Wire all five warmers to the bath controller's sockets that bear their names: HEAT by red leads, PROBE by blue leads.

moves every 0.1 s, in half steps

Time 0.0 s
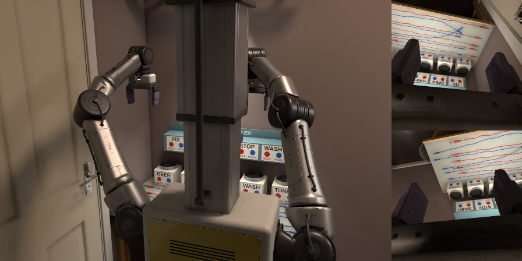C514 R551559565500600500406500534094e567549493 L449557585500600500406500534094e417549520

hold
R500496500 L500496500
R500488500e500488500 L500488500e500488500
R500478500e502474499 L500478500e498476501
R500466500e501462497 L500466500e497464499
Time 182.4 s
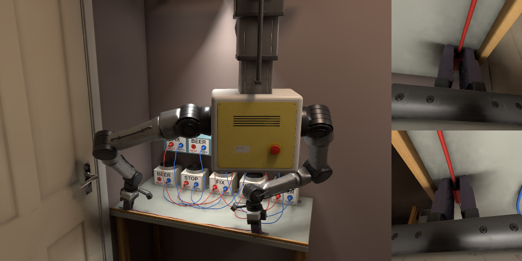C514 R566704593511599496536500593013e637641619 L413703650480598508464500407013e407600591

R489468511 L504468500
R481456518502498499500 L510460505500502500500
R466444530503490501500 L514454508500510500500
R450438542505482502500 L516454513499518498500
R434434559510472503500 L515458518500528500500
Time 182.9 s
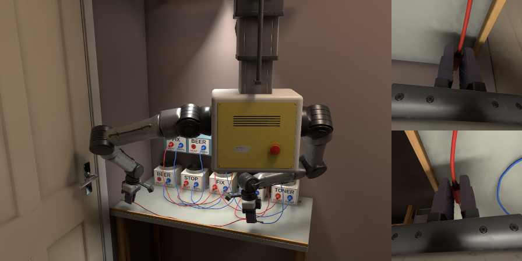C514 R559692599510599498529498596013e631636625 L416693652481598509458500409013e405594589

R423434569512462504500 L517464523500538500500
R417434576513456506500 L518470525500546500500
R416434578514452508500 L515474529500548500500
R414434579515450507500 L515480529500552500500
R416436578515448507500 L514488531500554500500
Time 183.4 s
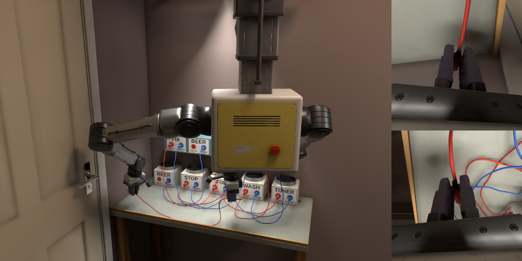C514 R538674618503599513490487599013e613622640 L420685659486598516425500434013e404591589

R418438578516446509500 L514492533500554500500
R418440578516444509500 L515494535500556500500
R416438578518444508500 L513494534500558500500
R418438578518446508500 L513494534500556500500
R419440579516446509500 L513496536500554500500
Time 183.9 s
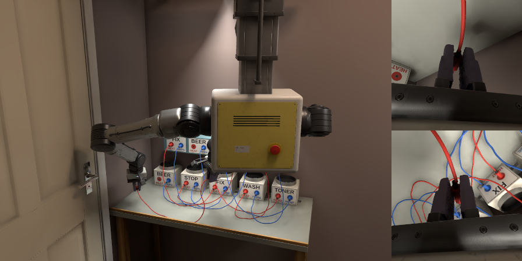C514 R516658639486596526446471579013e600603649 L424683667495598521402500478013e406593593

R421442581515448507500 L516500537500552500500
R423442586515452507500 L516502543500550500500
R425444590513458506500 L517506547500544500500e518520536
R429450597511462507500 L518510555500538500500
R433454602510466505500 L520516559500534500500
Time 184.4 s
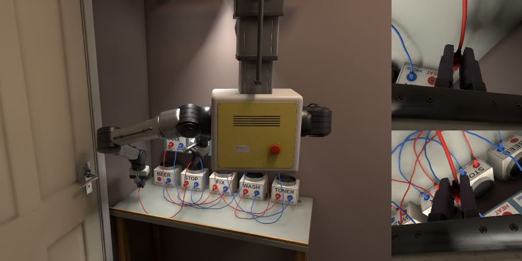C514 R496643662470591528422460547013e590589651 L428685679504598520402500520013e410599601

R449466602508474504500 L524520566500528500500
R467478600506482504500 L529524572501520502500
R490494598505490502500 L534526579501510502500
R506506590503496501500 L538528580500504500500
R515516574 L535524570
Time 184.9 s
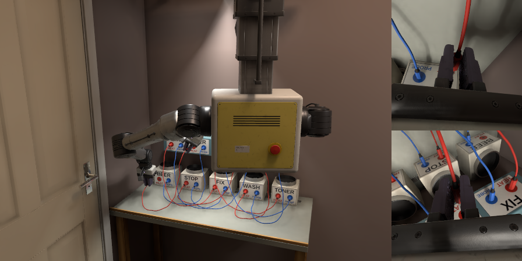C514 R488638685464589527416456533013e582587649 L435690696507598519406500535013e423610616

R517520558500500500500 L531518559
R515516539 L522512541503500501500
R511510524 L514508527
R506506511
L501500504
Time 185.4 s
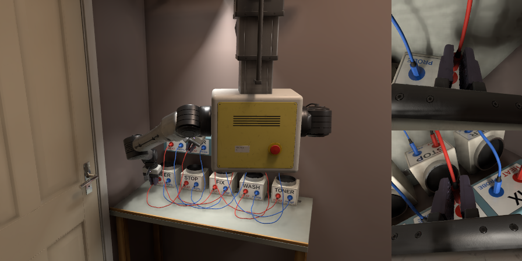C514 R491642697463589527416456532013e581589648 L441694708508598520407500536013e432614625

hold
R500500500
R501500502
R501500504 L501500502
R500500506 L504502505498502501500
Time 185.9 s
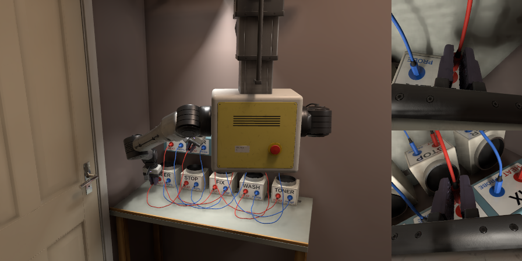C514 R491642697464589527416456532013e581589648 L441694708508598520407500535013e432614625

R501502508 L505502509
R504502511 L506500511
R504500511498498501500 L503500509
R504498511 L503500509
R504500511500500500500 L504500511
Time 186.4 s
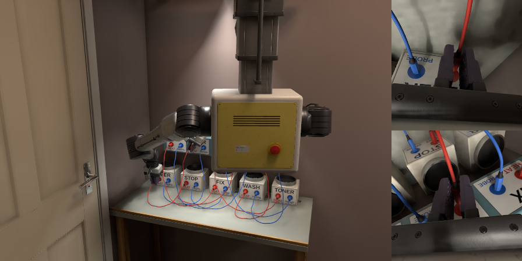C514 R492642700463589526416456532013e580589648 L442694711507598519407500536013e435615628

R504500511 L506500511
R504500511 L506500511
R504500511 L506500511
R507500512 L507500512
R507498514 L507500514
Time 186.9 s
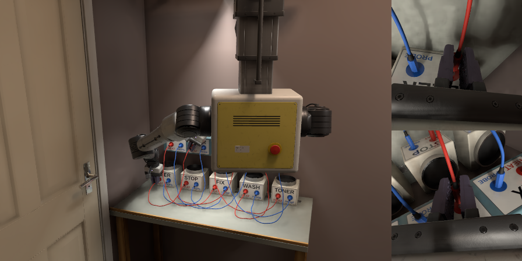C514 R493642702463589526416456532013e579589648 L443694712507598519407500536013e438615630

R508498516 L508498516
R508498516 L510496520504500499500
R509498518502502499500 L511496519
R512498521 L511496519
R514498525504500499500 L512494521
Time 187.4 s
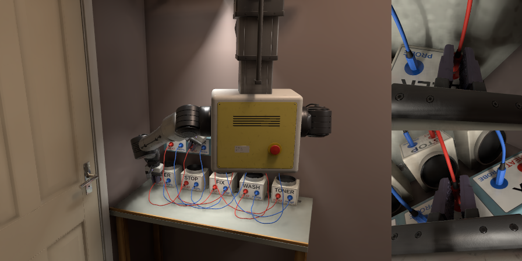C514 R493642703463589526416456533013e578589647 L443694714507598519407500536013e440615632

R514498527504500499500 L514494525505500496500
R516498530 L515492529
R518498532 L518492532
R520496535503502501500 L519490534
R521496535 L519490534507502497500
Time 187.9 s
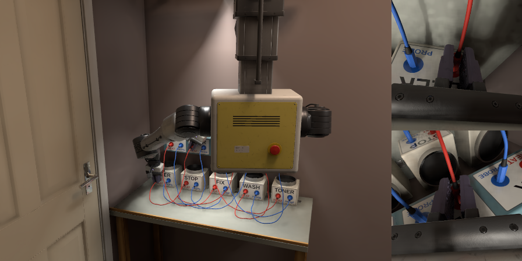C514 R494642705465590527416457533013e577589647 L444694716508598519407500535013e443615634

R521498533504502500500 L519490529
R523498534 L520488531507502497500
R525498538 L521488533
R526498541 L524486536509502495500
R528496545504504500500 L525486538
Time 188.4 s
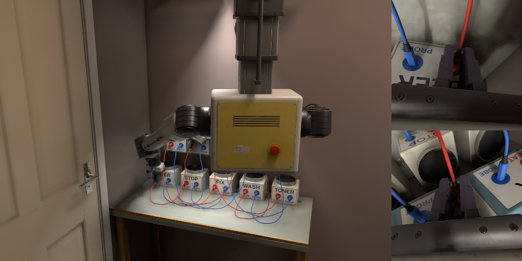C514 R494642706465590527416457532013e577588647 L444694717508598519407500536013e444615635

R530496546 L525484540
L526484541
hold
hold
R515498524504502499500 L511492519506500498500
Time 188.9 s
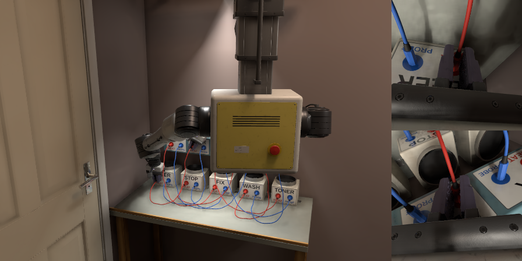C514 R494642706465590527416457533013e576588647 L444694717508598519407500536013e445615636

R502500506500500500510 L501498502502500499510e476496488
R500500500500500500508 L499500498500500500509
hold
hold
R500500500
